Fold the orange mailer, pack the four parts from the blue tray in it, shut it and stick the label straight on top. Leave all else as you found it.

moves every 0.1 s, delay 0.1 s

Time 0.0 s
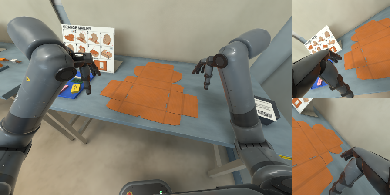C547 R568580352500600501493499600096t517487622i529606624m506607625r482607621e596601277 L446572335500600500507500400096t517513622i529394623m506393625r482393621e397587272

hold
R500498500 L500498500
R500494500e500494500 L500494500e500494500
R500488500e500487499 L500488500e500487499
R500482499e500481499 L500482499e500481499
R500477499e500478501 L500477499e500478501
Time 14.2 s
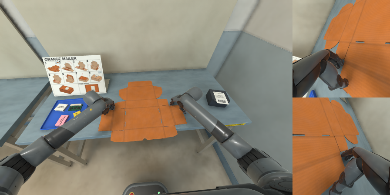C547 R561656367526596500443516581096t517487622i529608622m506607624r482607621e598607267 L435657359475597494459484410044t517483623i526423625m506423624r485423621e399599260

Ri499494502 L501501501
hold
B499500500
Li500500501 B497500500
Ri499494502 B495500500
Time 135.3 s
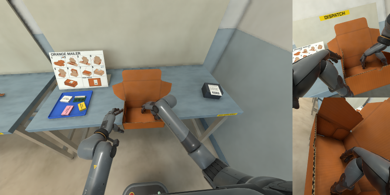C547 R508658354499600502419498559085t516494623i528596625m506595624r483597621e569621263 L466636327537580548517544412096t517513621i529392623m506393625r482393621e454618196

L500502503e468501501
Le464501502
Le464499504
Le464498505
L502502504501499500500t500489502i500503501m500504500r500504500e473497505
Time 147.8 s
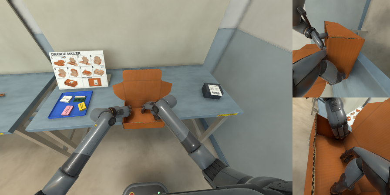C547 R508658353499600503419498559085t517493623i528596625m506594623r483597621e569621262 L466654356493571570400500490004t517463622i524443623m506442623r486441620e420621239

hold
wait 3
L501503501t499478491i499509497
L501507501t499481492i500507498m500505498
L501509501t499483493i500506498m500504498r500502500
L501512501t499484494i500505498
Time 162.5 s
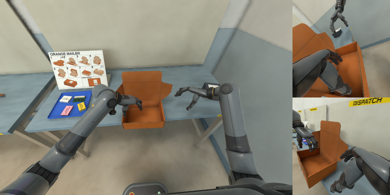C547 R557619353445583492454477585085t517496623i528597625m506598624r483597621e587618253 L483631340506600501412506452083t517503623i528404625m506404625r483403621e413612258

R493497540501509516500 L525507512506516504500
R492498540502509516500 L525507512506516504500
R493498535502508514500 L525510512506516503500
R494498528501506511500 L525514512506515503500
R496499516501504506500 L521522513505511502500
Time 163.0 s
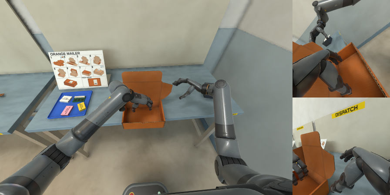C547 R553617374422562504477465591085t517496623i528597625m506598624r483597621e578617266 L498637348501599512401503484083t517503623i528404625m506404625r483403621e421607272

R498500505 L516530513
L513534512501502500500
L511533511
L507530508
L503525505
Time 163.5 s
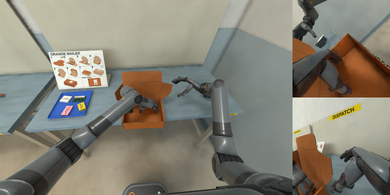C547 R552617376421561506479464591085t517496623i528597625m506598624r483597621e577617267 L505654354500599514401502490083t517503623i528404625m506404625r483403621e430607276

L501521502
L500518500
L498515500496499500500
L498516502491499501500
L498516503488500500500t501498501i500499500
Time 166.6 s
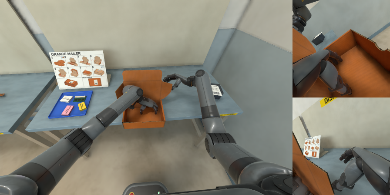C547 R540622389421561492479486597072t517502624i528591625m506592624r483592621e574611281 L507658357503600495401503490084t517503623i528404625m506403625r483403621e437603285

R497500478499502499500e496517475 Lt501490502m500501502
R492501478498503499500
R488501480498504499500t501496500
R483501484497505499500t501494500
R479501489497506499500e496509482
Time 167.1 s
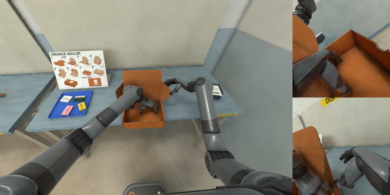C547 R536621377422562495484487598069t516506624i528591625m506592624r483592621e572618270 L507658357503600495401503490083t517503624i528404625m506403625r483403621e437603285

R476501495497506499500t502495499e501505487
R477502499497505499500t502496499e497503492
R486502502498503500500e495502497
Rt502499500 Lt501491501m500500501
R500503504
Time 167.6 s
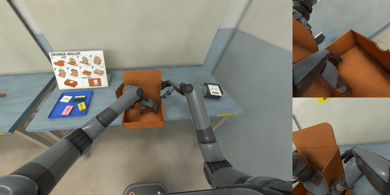C547 R526620373423564500493491599076t516499623i528591625m506592624r483592621e570621264 L507658357503600495401503489083t517503624i528404625m506403625r483403621e437603285

Rt502501501
R501502504t501505501i500498500m500497500r500497500
R508496504t500511500i499492500m500491500r501491500
R515489504t500512500i499489500m500488500r501488500
R514480505t501512500i499489500m500488500r501488500
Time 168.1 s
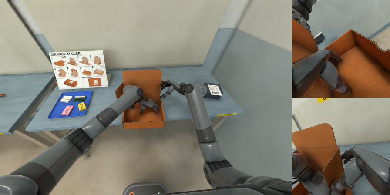C547 R527619373423564500493492599069t516503624i527588625m506588624r484588621e570620264 L507658357503600495401502489083t517503624i528404625m506403624r483403621e437603285

R510473506t501510500i500495500m500495500r500495500
R508469507499500501500t501504500i500496500m500496500r500496500
R506469508497500503500t501503500 L498515499498499502500
R505469509496501506500t501500500m500499500 L499513499503499502500
R503469509494501508500t501505500i500496500m500498500 L500508497509499502500
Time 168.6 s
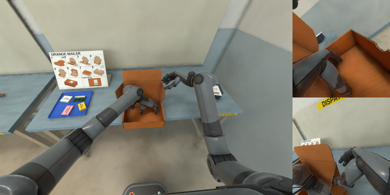C547 R532603374421562499493493600045t516515623i526577625m506576624r485576621e574617270 L506658357503600496401502489083t517503624i528404625m506403624r483403621e437603285

R502469509493501510500t501510499i499493499m500497500 L499499496511499502500t501491501m500500502
R502470510493501512500t500501500i500500499m500500501 L499490496510497501500
R502472508493501511500i500503500m500501500 L495488495506492500500t501497500m500501500
R501474505494501509500 L489493493501486499500t499506499m500500499
R500484502497501506500 L486498492498483498500t499508499m500500498
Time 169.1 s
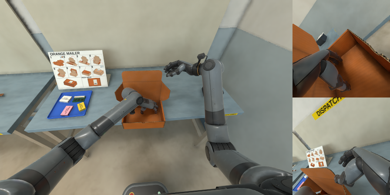C547 R533586377411545494495504600039t517519623i526574624m506575625r485576621e573612278 L505655354500599512401502484075t518495625i528404625m506403626r483403621e430608275

R500496500499500502500 L485500493497483498500
L486501493496483499500
L487501493496483499500
L486500493497483499500t500501500
L486500493497483499500
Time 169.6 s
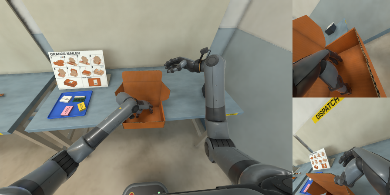C547 R533582378409541493495507600042t517518623i526576625m506576624r485576621e573610280 L498654350500600507412503453082t517502624i528404625m506404624r483403621e426613265

L486500493497483499500
R499500500 L487502494497484499500
L491509496498489499500
L496516498499494500500
L499519499499498500500
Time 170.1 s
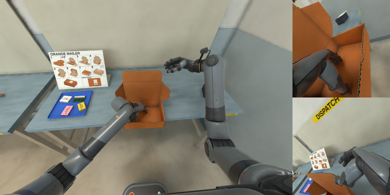C547 R533582378409541493495507600042t517518623i526576625m506576624r485576621e573610280 L491656347501600502429502430083t517503624i528404625m506403624r483403621e425618256

L500517500
L499517498
L498517498t501496501
Lm500497502
Lt501495501
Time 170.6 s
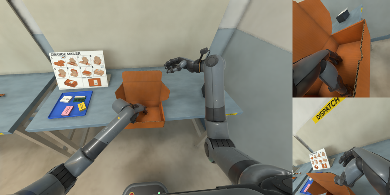C547 R533582378409541493495507600042t517518623i526576625m506576624r485576621e573611281 L491658348501600502430502428085t516506623i528404625m506405623r483403621e426618257

Lt501494501i500499500m500496502
Lt501493501
Lm500495501
Lt502493501
Lt502492501
Lm500495501
Lt502492502
Lt502491502m500495502
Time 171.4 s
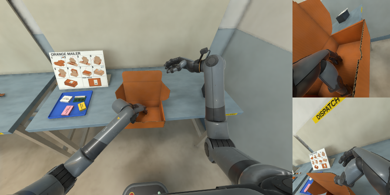C547 R533581378409541493495506600042t517518623i526576625m506576624r485576621e573611282 L491658348501600502430502428085t516505623i528403625m506404624r483403621e426618257

R495504503t500505500i500495500m500495500r500495500
R487507501500500500500 Lm500494502
R480510500t500505500i500495500m500495500r500495500 Lt502491502m500494501
R477513500501500500500t500504500i500496500m500497500r500497500 Lt502490502
R479513500i500498500m500499500 L499518499
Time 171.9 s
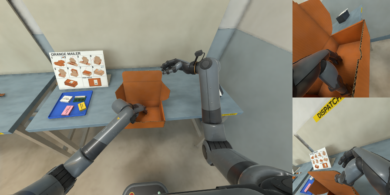C547 R526584377409541493495506600031t517523623i526571625m506570624r485570621e571612280 L491658348501600502430502428084t516504624i528403625m506404625r483403621e426618257

R482510500501501501500t500501500m500499500e500505492
R488508501t500501500i500498500e506503493 Lm500494500
R495506502500500500500t500506499i500496499m500498500
Rt500501500i500499500m500499500
R500502504i500501500 Lt503490501m500494501
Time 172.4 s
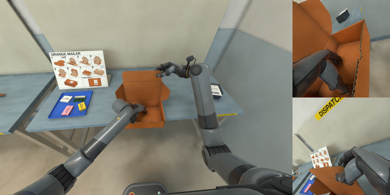C547 R519587376409541495496504600024t517527623i525566624m506568624r485569621e570615277 L491658348501600502430502428084t516504624i528403625m506404624r483403621e426618257

Lm500494501
hold
Rt500499500
R501503505 Lt503490501
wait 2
Lt503489501
hold
R501503504t500502500i500498500m500498500r500497500
Rt500505500i500496500m500495500r500495500 Lt503489502
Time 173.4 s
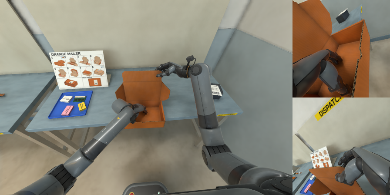C547 R520587376409541494496504600027t517525623i525568624m506568624r485569621e570614277 L491658348501600502430502429084t517504623i528403625m506403625r483403621e426618257

Ri500496500
R500502504500500500500t500504500i500496500m500495500r500495500
Rt500504500i500496500m500495500r500495500
R500503504501500500500i500496500m500495500r500495500 Lt503489502
R500503503502500500500t500504500i500495500m500495500r500495500
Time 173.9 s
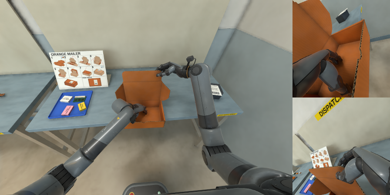C547 R520587376409541495496503600013t517532623i525562625m506560625r486561621e570615277 L491658348501600502430502429084t517504623i528403625m506403625r483403621e426618257

R501502502504500500500t500504500i500495500m500495500r500495500
R501502500507500501500t500504500i500495500m500495500r500495500 Lt503488501
R501503498512500501500t500504500i500495500m500495500r500495500
R501503496516500501500t500504500i500495500m500496500r500495500
R500504496517500501500t500501500i500497500m500499500e505508480
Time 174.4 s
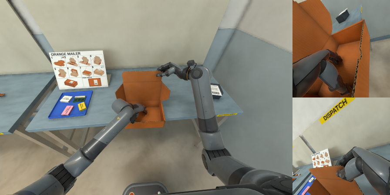C547 R520588375409541500496491599002t517536624i524555625m506554625r487554621e570617273 L491658348501600502430502429084t517504623i528403625m506403625r483403621e426618257

R500505496517500501500t501510496i500494497m500498498r500496500e512506480
R500505496517500501500t502520492i499489495m500495497e508506481
R500506496517500501500t503527488i499484492m500493496 Lt503488502
R501506497517500501500t502525489i499483492r500499500 Lm500495500
R501507497517499501500i498481492m500493497r500499500
